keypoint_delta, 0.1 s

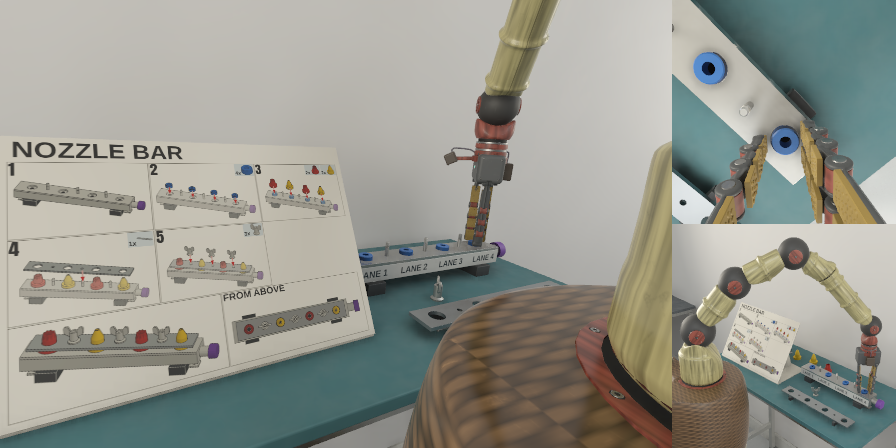R 330 204 769, 0 100 0, 25 0 97, 33. Base. Camera 289, 1 25 97, 100 -6 0

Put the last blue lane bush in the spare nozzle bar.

R499490499501500501501500501 B500500500
